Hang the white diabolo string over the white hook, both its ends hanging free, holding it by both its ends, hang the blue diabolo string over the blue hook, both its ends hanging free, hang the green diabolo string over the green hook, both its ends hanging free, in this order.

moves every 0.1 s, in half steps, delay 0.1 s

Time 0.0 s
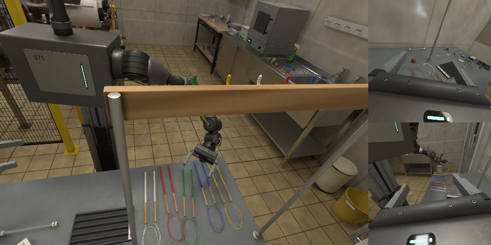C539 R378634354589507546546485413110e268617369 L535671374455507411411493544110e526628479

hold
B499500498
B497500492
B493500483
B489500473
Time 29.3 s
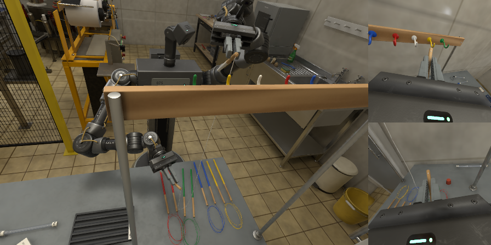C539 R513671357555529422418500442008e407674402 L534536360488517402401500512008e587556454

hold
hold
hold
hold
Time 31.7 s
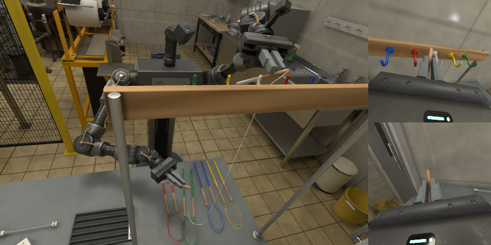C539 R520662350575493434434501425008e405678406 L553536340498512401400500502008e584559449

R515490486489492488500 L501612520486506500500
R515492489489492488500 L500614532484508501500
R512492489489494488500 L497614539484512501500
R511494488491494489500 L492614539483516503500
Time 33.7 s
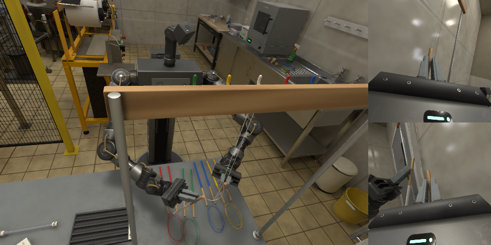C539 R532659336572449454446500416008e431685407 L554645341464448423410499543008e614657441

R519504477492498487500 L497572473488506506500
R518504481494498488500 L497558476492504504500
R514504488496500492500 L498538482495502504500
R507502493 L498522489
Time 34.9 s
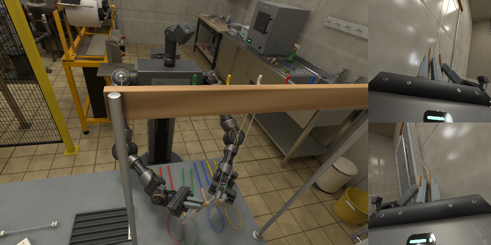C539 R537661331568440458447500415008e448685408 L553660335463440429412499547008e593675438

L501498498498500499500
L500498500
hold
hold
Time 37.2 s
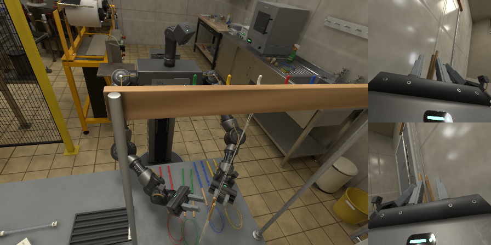C539 R535661332568441457447500415030e446685408 L553660336462441428411500547030e594674438

R427506559514506522500 L534508585522496489500
R435510562519506528500 L537512587529494486500
R457514558521508532500 L532518576533494484500e607434563
R481522545521508532500 L525528554534494482500
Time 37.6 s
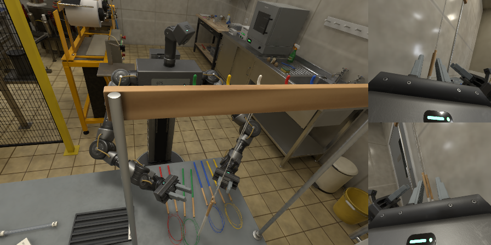C539 R523662342574456449443501418030e420687409 L560662350462456419410499543030e617666449

R490534532523510533500 L523538540535494481500
R493544527524510532500 L518544530535494481500
R493548524524512532500 L515548528537494482500
R494554523524512532500 L514552525536492484500
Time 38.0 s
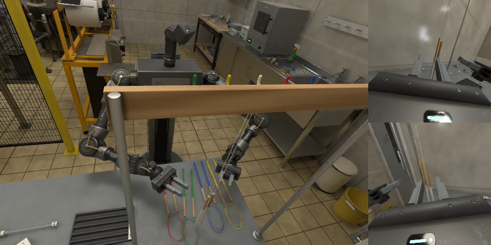C539 R521669348577481439438501422030e408684409 L564669358462481410408501539030e630655457

R493558520525512530500 L513556524536492484500
R495564518525514530500 L514562522538490485500
R493566520527514528500 L513564524538490488500e514466508
R495566521527514528500 L508568527539486490500
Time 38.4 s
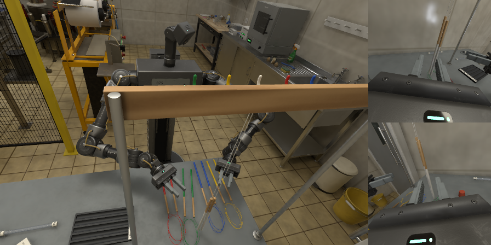C539 R520680352572507431431500427030e405683409 L566680363466506406406501534030e635649462

R495564521528516527500 L507566529539484493500
R498562520526516523500 L504568529537480496500
R501560520524514522500 L505566528534476497500
R505560521521514519500 L500568527534472497500
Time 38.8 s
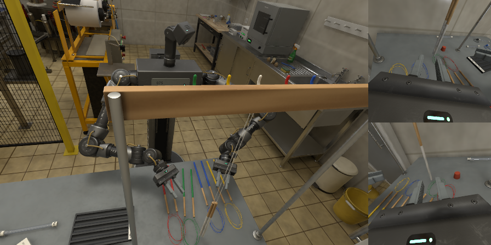C539 R519694357561532428424500435030e409684409 L568695369480533408402498521030e636646461

R506556519520514517500 L500564524531470497500
R509556519520514514500 L498562523528468498500e471502461
R510550514518512513500 L497564525527468497500e467508457
R514550515516512511500e541516507 L496562524524466497500e459526457
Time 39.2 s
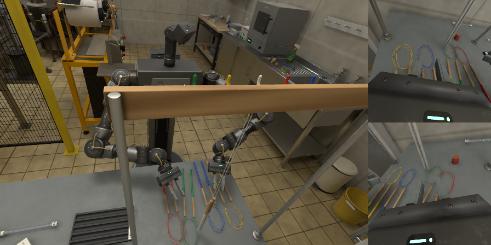C539 R521703359552545428419500442030e414686409 L568705373496548412400497503030e632647457

R512548514515512510500 L495558521521466498500e458562473
R510538510511510508500 L494546515516472499500e458580490
R507528507508506506500 L498534510513480499500e466582503
L503518507507488500500e478554507
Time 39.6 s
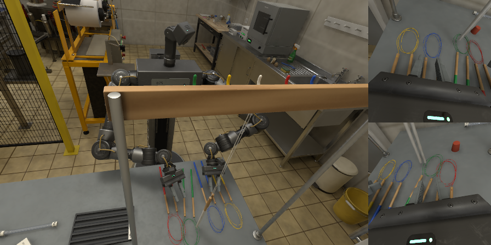C539 R523712361544555429415500447030e421690411 L567715376513558420401499483030e625655451

R502504501502502501500 L502508504e489528505
R500500500 Le496508502
hold
hold
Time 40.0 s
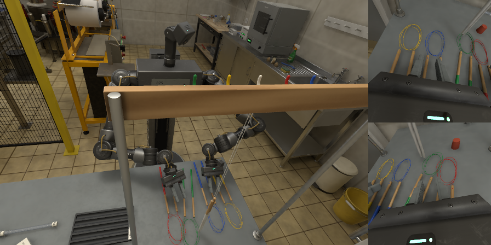C539 R523713362543556429414500448030e423691412 L567717377516560422402500479030e623662452

hold
hold
hold
hold
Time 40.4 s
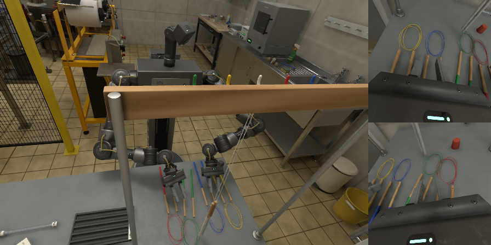C539 R523713362543556429414500448030e423690412 L567717377516560422402500479030e623662452

hold
hold
hold
hold
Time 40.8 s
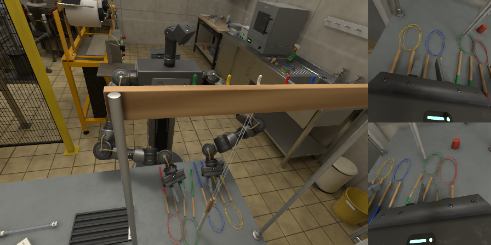C539 R523713362543556429414500448030e423690412 L567717377516560422402500480030e623662452

hold
hold
hold
hold
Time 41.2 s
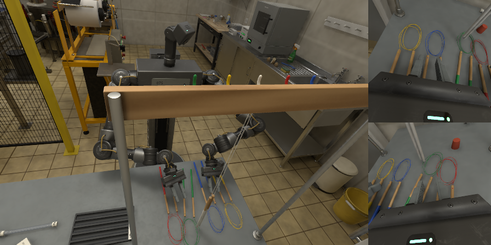C539 R523713362543556429414500448030e423690412 L567717377516560422402500480030e622662452

hold
hold
hold
hold
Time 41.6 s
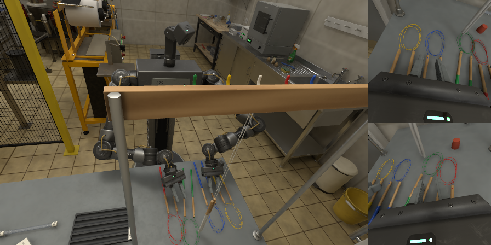C539 R523713362543556429414500448030e423690412 L567717377516560422402500480030e623662452

hold
hold
hold
hold
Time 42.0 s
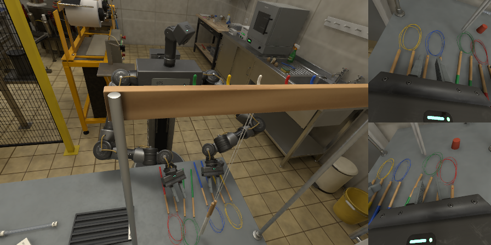C539 R523713362543556429414500448030e423690412 L567717377516560422402500480030e623662452

hold
hold
hold
hold
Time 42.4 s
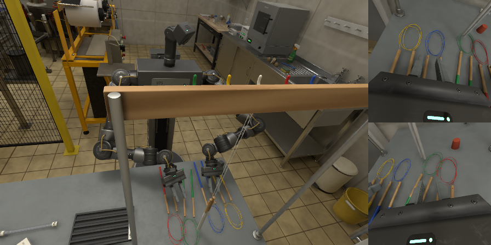C539 R523713362543556429414500448030e423690412 L567717377516560422402500480030e623662452

hold
hold
hold
hold
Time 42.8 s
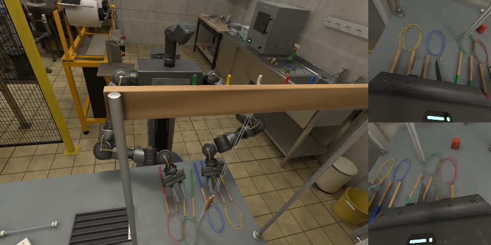C539 R523713362543556429414500448030e423690412 L567717377516560422402500480030e623662452

hold
hold
hold
hold
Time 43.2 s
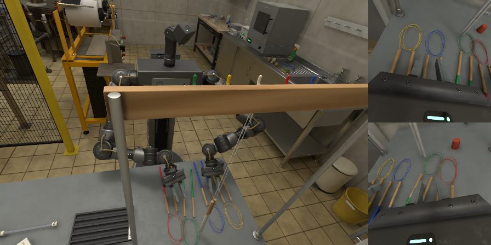C539 R523713362543556429414500448030e423690412 L567717377516560422402500480030e623662452

hold
hold
hold
hold
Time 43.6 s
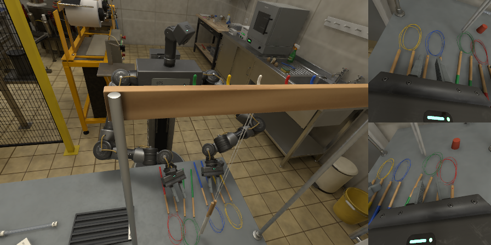C539 R523713362543556429414500448030e423690412 L567717377516560422402500480030e623662452

L500516500501500498495
L500532500503500500500
L501548498507500500500
L501550498507502500500
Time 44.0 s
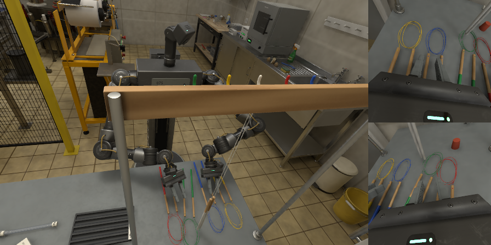C539 R523713362543556429414500448030e423690412 L567721377516561423402500479025e622662451

L503544500507502500500
L503528500
L500514500502500501500
hold
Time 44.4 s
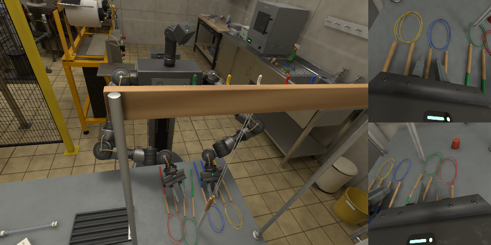C539 R523713362543556429414500448030e423690412 L567728376516564425402501480025e621662450

hold
L500500500500500500475
hold
hold
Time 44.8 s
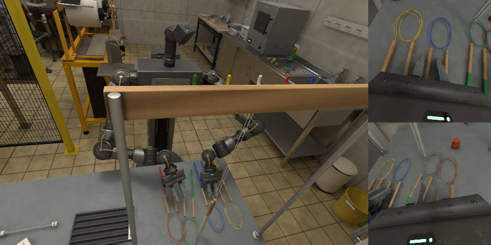C539 R523713362543556429414500448030e423690412 L567728376516564425402501480020e621662450

hold
hold
hold
L502496501
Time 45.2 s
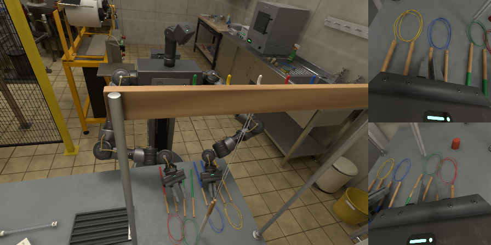C539 R523713362543556429414500448030e423690412 L567728376516564425402501480008e621662450

L503480502496502499500
L507460505491506499500
L512430504490510498500
R502500501 L519404501490512498500
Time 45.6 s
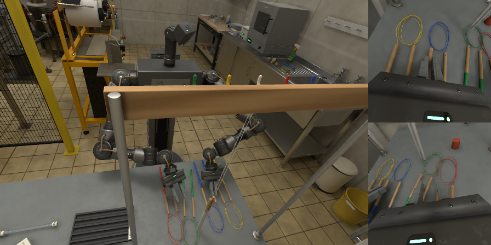C539 R523713362543556429414500448030e423690412 L568724377514561422402501482008e623660451

R508500503500502500500 L524388497493514500500e542444527
R514502505500504500500 L525384496497514500500e539434518
R520502507502506501500 L526386494500514500500e529426511
R523504509502508501500 L527388492500512500500e526420508
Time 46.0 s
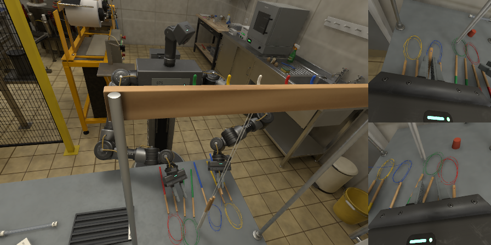C539 R525713362541556428413500450030e426690411 L573700376506558419400500493008e632645455

R528504512502508501500 L527386492500512500500
R531506512502510501500 L526384491500512500500
R535504512503510500500 L521384495500512500500
R537506514503512500500 L517384497497510500500
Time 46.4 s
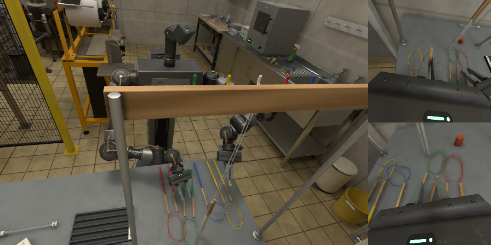C539 R531714364536557427410500456030e434688409 L578679375500557418400500501008e636630458

R540506516502512501500 L513382499493510500500
R548508519502514501500 L511380498488510499500
R556510522502516501500 L510378497483512500500e520450538
R563510525502518501500 L508378499479512502500
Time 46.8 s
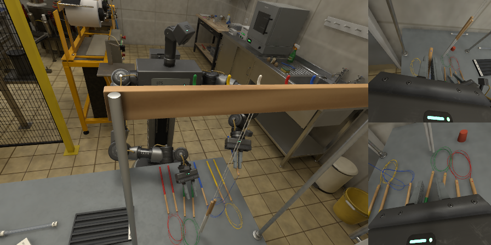C539 R538715367531558425407500462030e442686408 L580659375495553415400501507008e639622462

R569510527503520502500 L506378499475512504500
R571510528504522501500 L504382501473510503500
R559510524504518501500 L502404501476508503500
R542508517502514501500 L500432503482506502500
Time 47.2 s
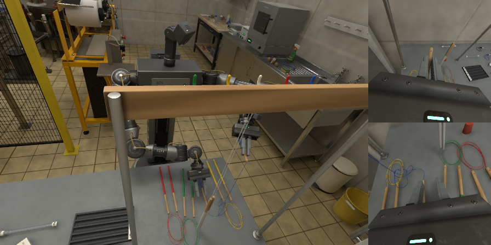C539 R551717372520560423403500475030e460683411 L581637375488539409401501513008e642616470

R520504509 L497464500
hold
hold
hold
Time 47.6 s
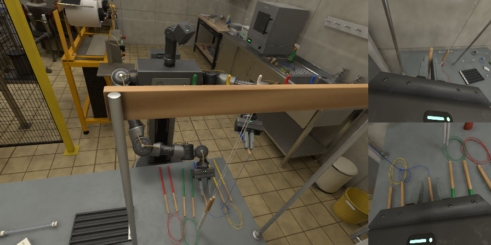C539 R555718374516560422402500479030e469682414 L581630375486533407401501516008e644615473

hold
hold
hold
L499502502
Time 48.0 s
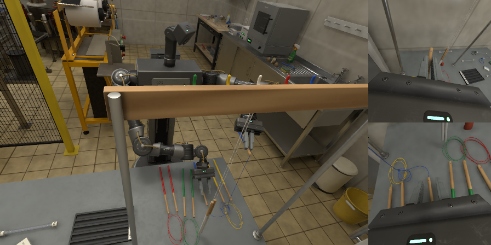C539 R555718374516561422402500479030e469682414 L581630375486533407401501516008e644615473

hold
hold
L500500500
hold
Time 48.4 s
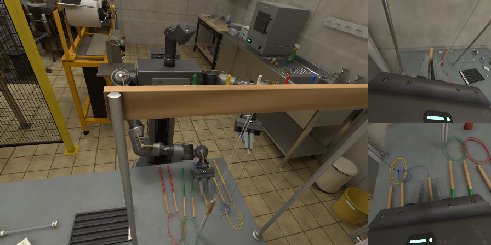C539 R555718374516561422402500479030e469682414 L581630375486534407401501515008e644615473

hold
hold
hold
hold
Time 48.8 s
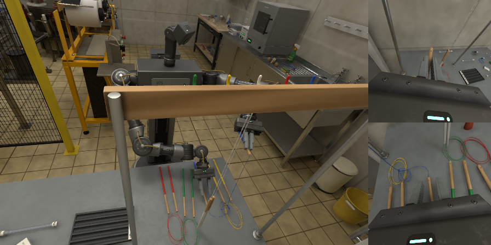C539 R555718374516561422402500479030e469682414 L581630375486534407401501515008e644615473

hold
hold
hold
hold
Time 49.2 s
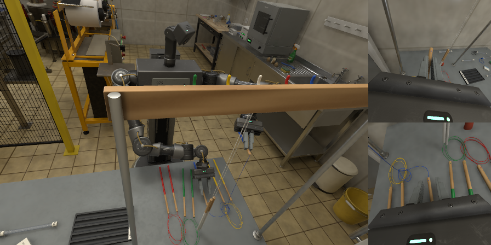C539 R555718374516561422402500479030e469682414 L581630375486534407401501515008e644615473

hold
hold
hold
hold
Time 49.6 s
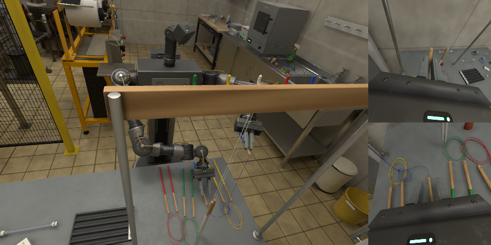C539 R555718374516561422402500479030e469682414 L581630375486534407401501516008e644615473

R503514500503500500495
R504528501504500501500
R506542502506500502500
R508544503506500502500
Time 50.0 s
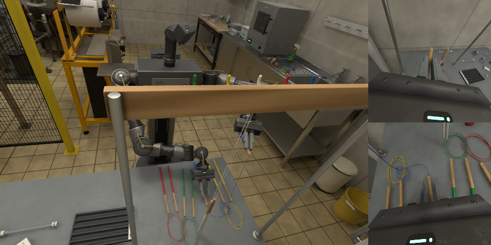C539 R556722374516562423402500479025e469683416 L581630375486534407401501515008e644615473

R506538502
R504526501504498501500
R501510498503498500500
R500504500
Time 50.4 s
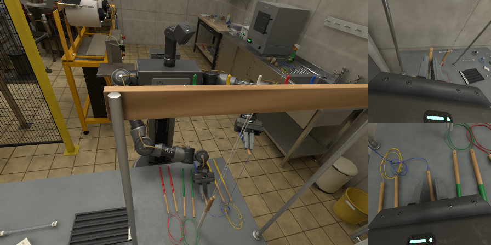C539 R557728374516565426402500479025e471686419 L581630375486534407401501515008e644615473

hold
R499500502500500500475
hold
hold
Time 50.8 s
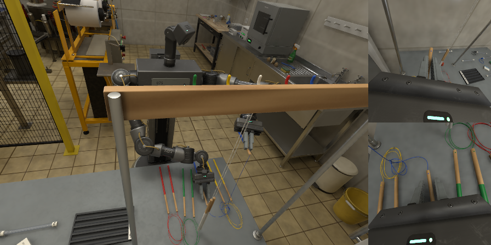C539 R557728374516565426402500479023e471686419 L581630375486534407401501516008e644615473

hold
hold
hold
R500498500 L500498500
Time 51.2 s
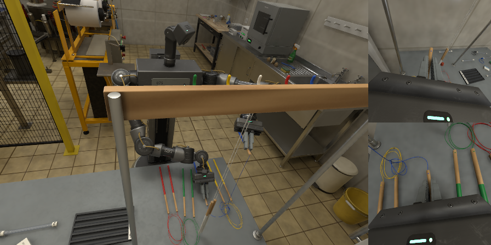C539 R557728374516565426402500479008e471686419 L581630375486534407401501515008e644615473

R498492499498500499500 L500484500
R496482499496500499500 L500464500497502500500
R493464500494496498500 L497432500e496464502
R491448499490492498500 L497408500494502501500e492450501
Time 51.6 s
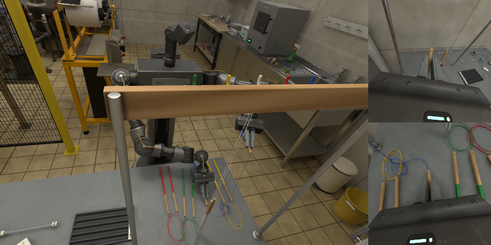C539 R556725374517563424402500478008e469685417 L581625375485532407401500516008e643613473

R488432496488486496500 L497386498494502501500e487438498
R487426494488482496500 L497382498494502501500e486440500
R490418490491472496500 L495380497494500501500
R492416487492464494500 L497386498494500501500
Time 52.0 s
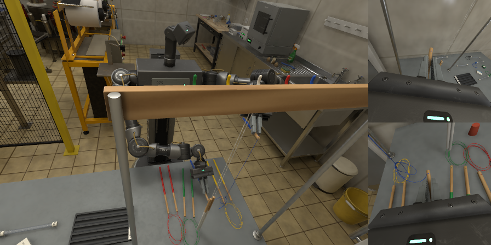C539 R555714373525557422405500469008e464681411 L581606374483529406402500518008e642604473

R493414485492458494500e432516486 L497390498494500501500
R494416484490458493500e439530504 L498394496494500501500
R493414483489460492500e450538516 L496388495494500501500
R489412480489464492500e462536520 L496382495494500501500
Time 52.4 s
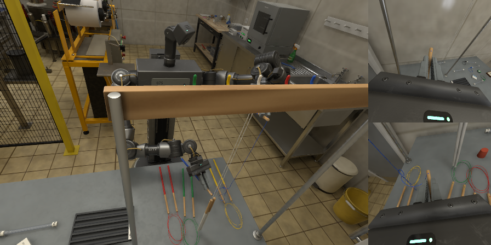C539 R553695370550551430418501443008e450686410 L580582374483526405402500518008e636591472

R484416481487474491500e471520509 L492376494494500501500
R480422483487486491500 L486374492492498501500
R478432487487496491500 L475376490492496501500
R478434487487500491500 L465378488492494501500
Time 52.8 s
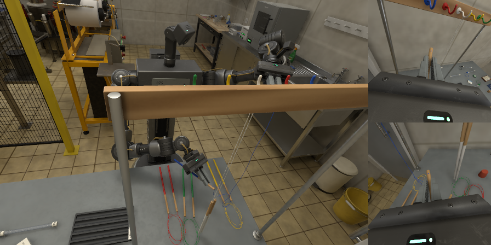C539 R550682367560543433426500433008e446688411 L579561372483522404402500518008e631582470

R478444490486502488500 L453384484494494501500
R477450491486504488500 L448390483494492501500
R480462493491506489500 L455412488496492499500
R486474495493504493500 L467438491496494499500
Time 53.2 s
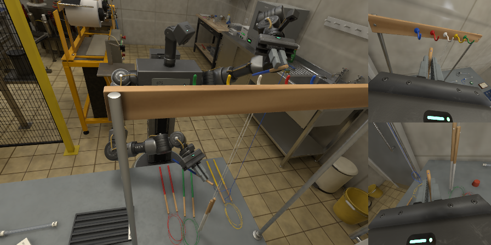C539 R546671365562533429425500434008e440683405 L570540369486519403401500514008e617568466

R494488498 L485468497
hold
R503500500500502500500
hold
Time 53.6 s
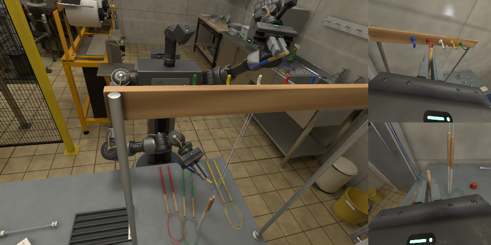C539 R545669365562530427424500435008e437679402 L567534369488517402401500512008e610562465

hold
hold
hold
hold
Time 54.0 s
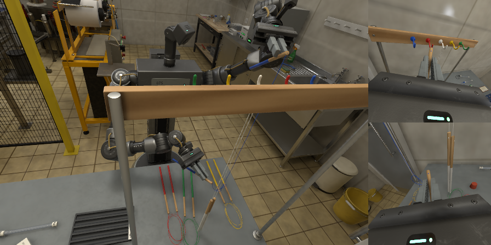C539 R545669364561530427423500436008e438678402 L567534369488517402401500512008e610562465

hold
hold
hold
hold
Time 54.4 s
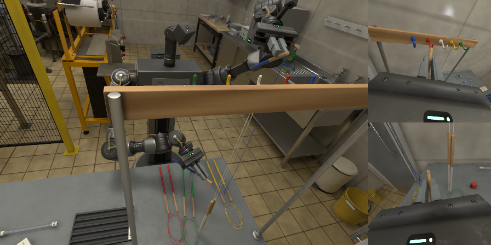C539 R545669364561530427423500436008e438678402 L567534369488517402401500512008e610562465

hold
hold
hold
hold
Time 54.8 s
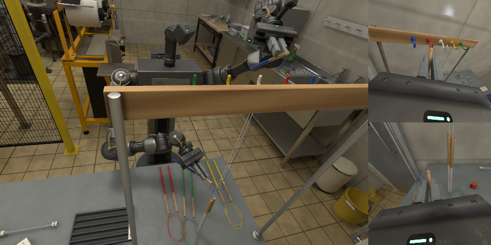C539 R545669364561530427423500436008e438678402 L567534369488517402401500512008e610562465

hold
hold
hold
hold
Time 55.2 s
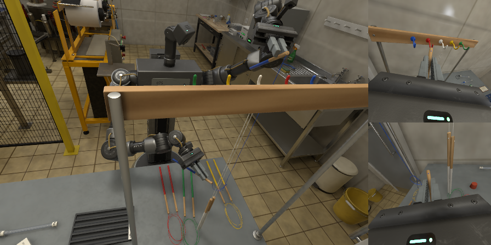C539 R545669364561530427423500436008e438678402 L567534369488517402401500512008e610562465

hold
hold
hold
hold
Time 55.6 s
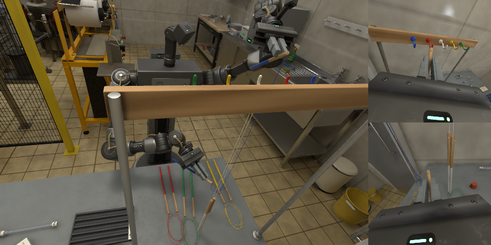C539 R545669364561530427423500436008e438678402 L567534369488517402401500512008e610562465

hold
hold
hold
hold
